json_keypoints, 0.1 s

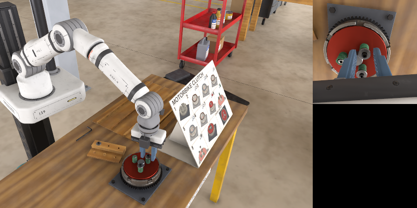R 740 83 105, -1 0 -100, 92 39 -1, 29. Base. Camera 1215 -395 803, -56 60 -57, 72 69 3
{"arm": {"points": [741.5, 83.1, 224.8, 717.7, 73.8, 105.0, 763.1, 93.0, 104.6]}, "base": [0.0, 0.0, 0.000]}

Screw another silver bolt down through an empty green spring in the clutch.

{"arm": {"points": [741.9, 83.2, 224.6, 732.2, 78.1, 104.7, 749.3, 88.7, 104.5]}, "base": [-0.1, 0.0, 0.000]}
